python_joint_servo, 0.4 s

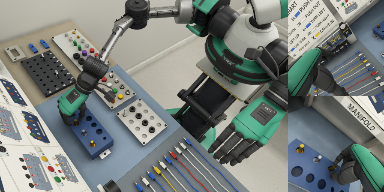R joints 93 37 -87 69 63 -57 39, 702 -206 75, 3 1 -100, 100 0 3, 10, tips 15 29 125, 15 64 125, 7 44 70, -10 41 65, -21 39 58. L joints 104 55 -61 116 76 -100 55, 475 181 296, 0 0 -100, -100 0 0, 96, tips 15 12 123, 21 -106 124, 4 -106 125, -13 -107 122, -28 -104 102. Torso joints 236. Base. Camera 814 157 727, -47 -37 -80, -74 66 13
right.servo_j([1.619, 0.645, -1.510, 1.207, 1.107, -0.994, 0.682])
right.gripper.move(0.010)
right.move_thumb(0.015, 0.029, 0.125)
right.move_index(0.015, 0.064, 0.125)
right.move_middle(0.007, 0.044, 0.070)
right.move_ring(-0.010, 0.041, 0.065)
right.move_little(-0.021, 0.039, 0.058)
left.servo_j([1.808, 0.965, -1.064, 2.029, 1.320, -1.744, 0.965])
left.gripper.move(0.096)
left.move_thumb(0.015, 0.012, 0.123)
left.move_index(0.021, -0.106, 0.124)
left.move_middle(0.004, -0.106, 0.125)
left.move_ring(-0.013, -0.107, 0.122)
left.move_little(-0.028, -0.104, 0.102)
torso.move(0.236)
base.move(0.000, 0.000, 0.000)

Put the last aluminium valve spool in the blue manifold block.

right.servo_j([1.651, 0.681, -1.492, 1.292, 1.106, -1.056, 0.712])
right.move_thumb(0.015, 0.030, 0.125)
right.move_index(0.015, 0.063, 0.125)
right.move_middle(0.006, 0.044, 0.072)
right.move_little(-0.021, 0.039, 0.059)
